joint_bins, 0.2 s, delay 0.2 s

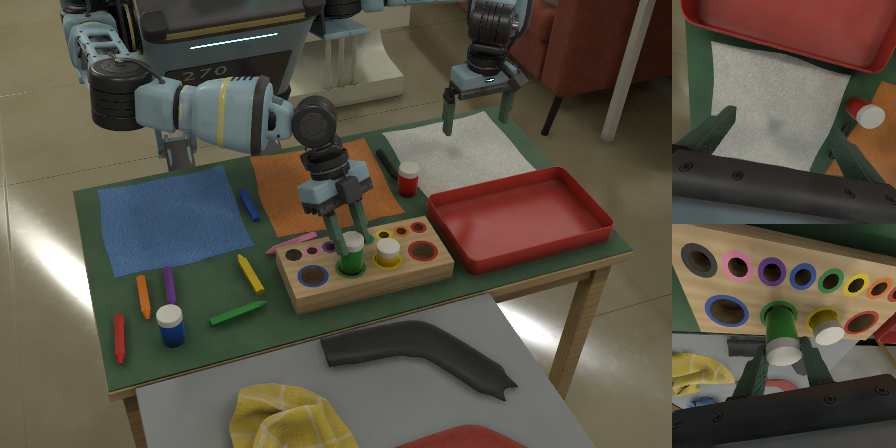R joints 134 3 -98 70 -100 68 -130, 658 60 861, 43 15 -89, -35 94 -1, 38. L joints 142 75 -95 114 99 -99 40, 448 396 884, 0 0 -100, 0 -100 0, 110. Torso joints 276. Base. Camera 1518 -305 1731, -70 27 -67, 35 94 1

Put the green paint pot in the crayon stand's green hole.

127 128 127 128 127 127 129 79 128 128 128 128 128 128 128 255 128 128 128 128
